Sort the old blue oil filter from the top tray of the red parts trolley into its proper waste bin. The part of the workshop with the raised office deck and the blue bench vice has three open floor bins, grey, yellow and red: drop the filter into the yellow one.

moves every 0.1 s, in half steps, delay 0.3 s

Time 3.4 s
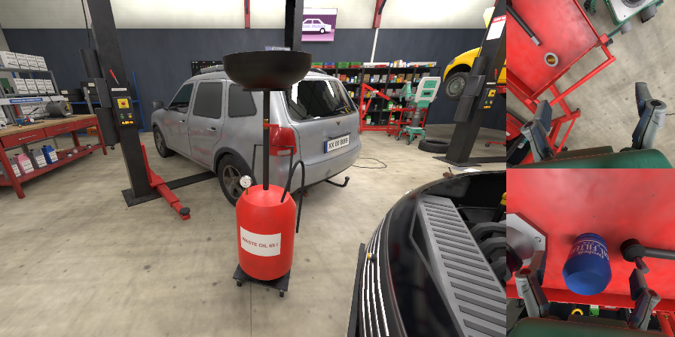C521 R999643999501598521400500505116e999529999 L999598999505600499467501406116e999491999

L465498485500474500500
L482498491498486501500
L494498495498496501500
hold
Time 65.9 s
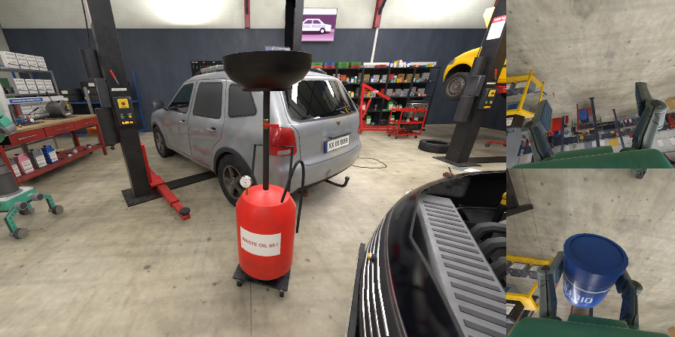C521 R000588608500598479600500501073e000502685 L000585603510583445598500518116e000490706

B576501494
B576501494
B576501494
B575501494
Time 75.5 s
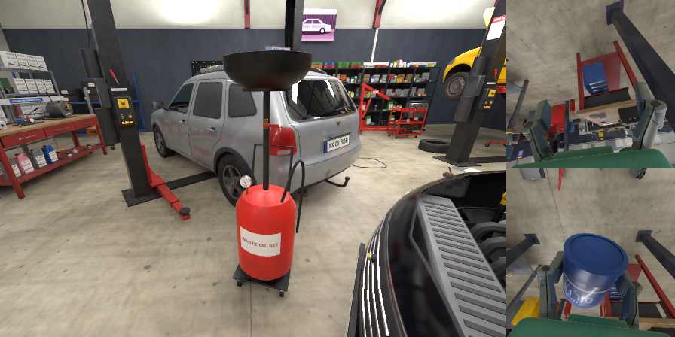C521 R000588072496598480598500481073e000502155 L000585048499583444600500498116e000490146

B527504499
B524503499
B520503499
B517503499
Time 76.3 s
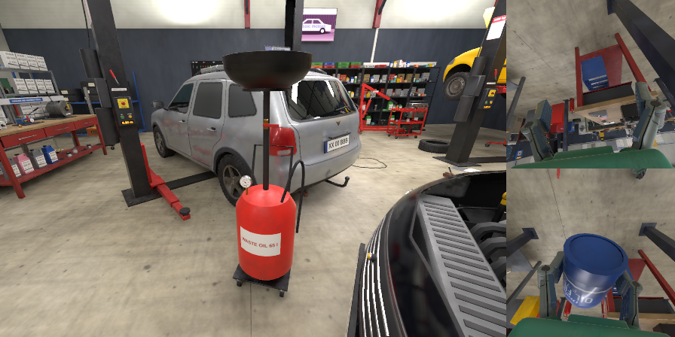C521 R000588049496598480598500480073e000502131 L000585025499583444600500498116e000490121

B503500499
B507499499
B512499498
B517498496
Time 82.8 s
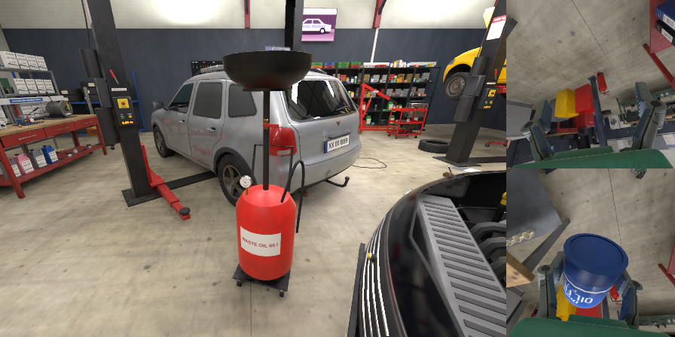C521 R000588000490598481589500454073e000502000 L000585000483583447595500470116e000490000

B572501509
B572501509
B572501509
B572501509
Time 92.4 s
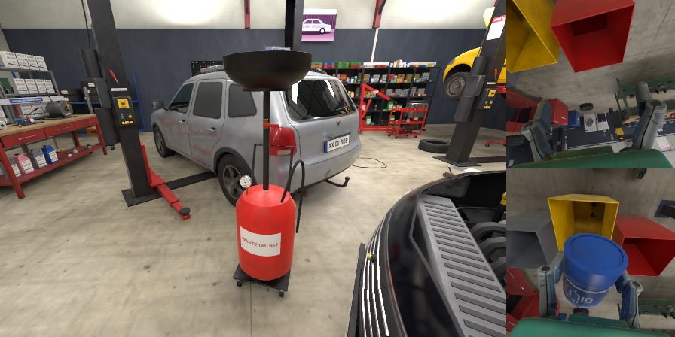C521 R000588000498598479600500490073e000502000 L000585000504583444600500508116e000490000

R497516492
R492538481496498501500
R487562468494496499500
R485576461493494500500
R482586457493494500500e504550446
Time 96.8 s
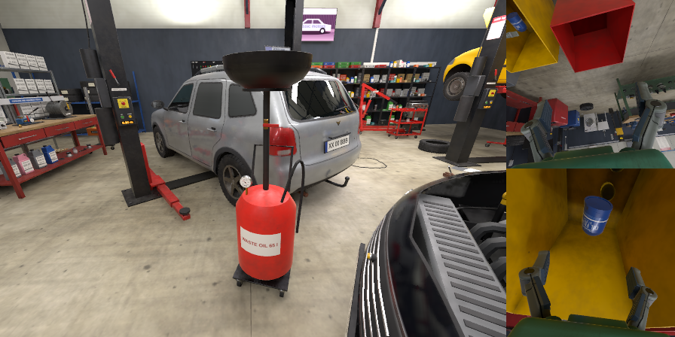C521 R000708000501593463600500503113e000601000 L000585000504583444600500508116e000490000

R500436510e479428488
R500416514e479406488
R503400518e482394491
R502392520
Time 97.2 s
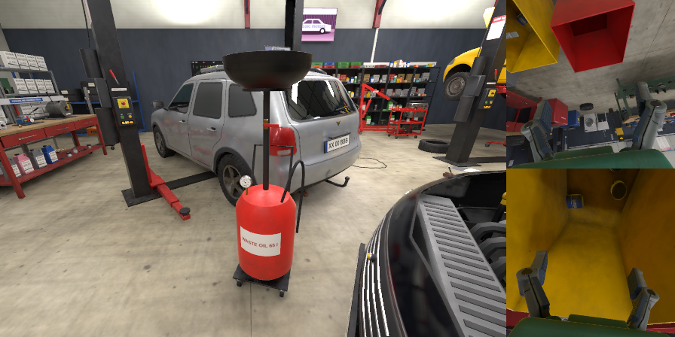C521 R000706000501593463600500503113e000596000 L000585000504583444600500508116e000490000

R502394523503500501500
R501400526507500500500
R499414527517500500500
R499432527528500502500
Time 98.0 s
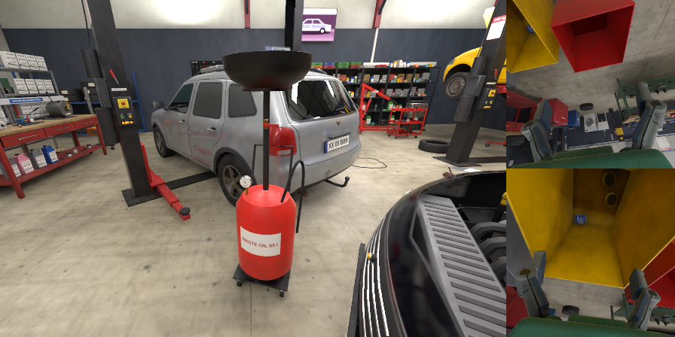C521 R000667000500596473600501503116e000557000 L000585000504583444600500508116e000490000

R501454533537500501500
R501456533537500501500e514524493
R503460529534500500500
R501466526527500501500
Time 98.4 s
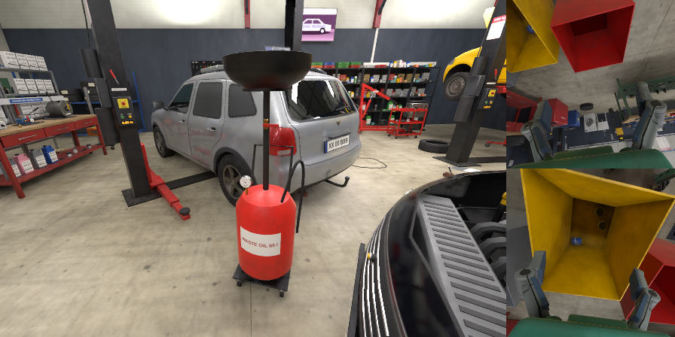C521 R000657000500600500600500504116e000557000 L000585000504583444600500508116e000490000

R503476518517500500500
R502488510
hold
hold
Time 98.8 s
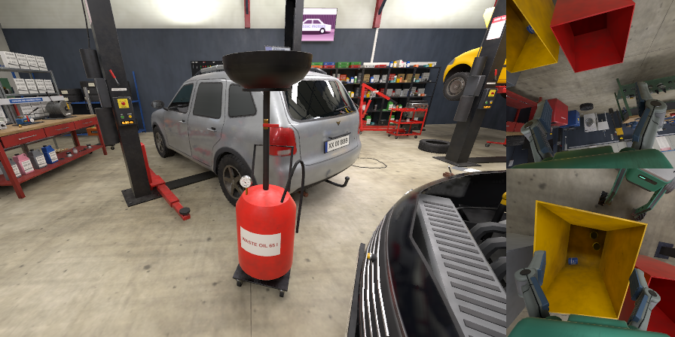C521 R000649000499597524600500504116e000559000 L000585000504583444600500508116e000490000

hold
hold
R499498503
R498500501
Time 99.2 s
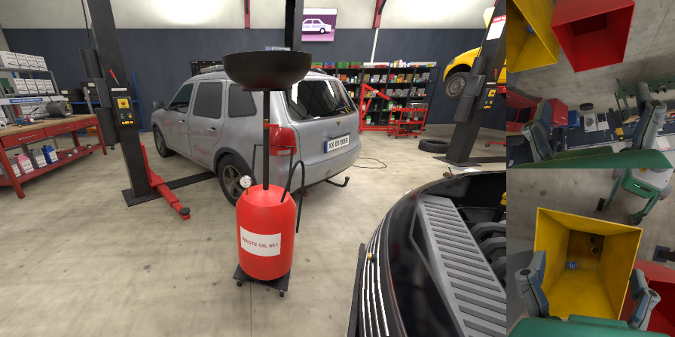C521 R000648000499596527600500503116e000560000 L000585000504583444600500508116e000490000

hold
hold
R502496503
hold
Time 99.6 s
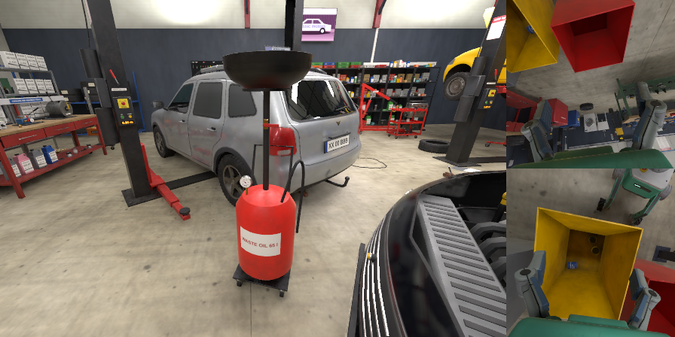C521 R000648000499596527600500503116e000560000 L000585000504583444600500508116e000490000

hold
hold
hold
hold
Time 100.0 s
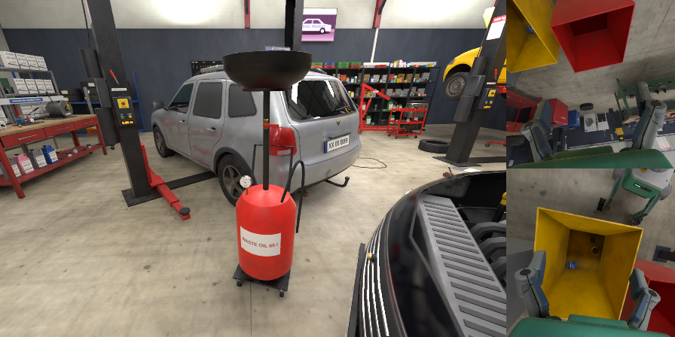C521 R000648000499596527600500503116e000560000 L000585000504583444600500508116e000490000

hold
hold
hold
hold
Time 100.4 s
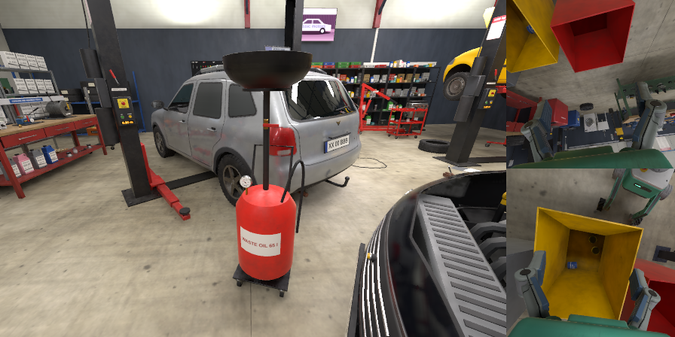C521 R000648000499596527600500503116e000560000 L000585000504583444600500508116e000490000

done
